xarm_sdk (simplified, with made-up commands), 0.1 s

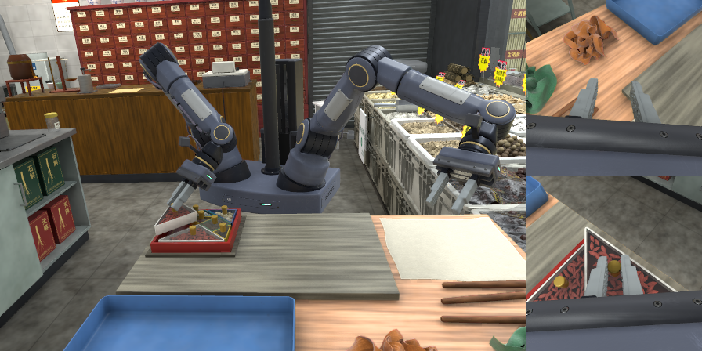R 492 -57 115, 68 -35 -65, -46 -89 0, 16. L 485 590 199, 73 -35 -59, -44 -90 0, 40. Camera 1281 583 538, -85 -40 -34, -41 91 -5
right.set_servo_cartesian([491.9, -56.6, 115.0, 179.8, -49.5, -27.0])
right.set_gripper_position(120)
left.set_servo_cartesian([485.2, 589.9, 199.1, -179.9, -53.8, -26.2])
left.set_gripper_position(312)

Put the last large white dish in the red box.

right.set_servo_cartesian([492.2, -57.0, 111.3, 179.8, -49.6, -27.0])
right.set_gripper_position(2)
left.set_servo_cartesian([485.2, 589.7, 199.3, -179.9, -53.8, -26.2])
